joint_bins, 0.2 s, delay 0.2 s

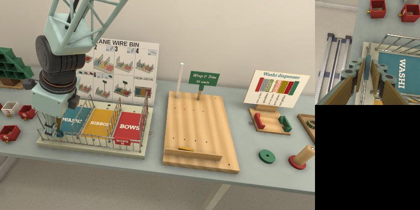R joints -25 51 86 21 24 -40, 917 470 69, 25 28 -93, 74 -68 0, 18. Torso joints 143. Camera 373 439 603, 57 -46 -68, -59 -80 6

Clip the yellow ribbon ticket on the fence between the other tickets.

126 118 134 113 130 160 85 128
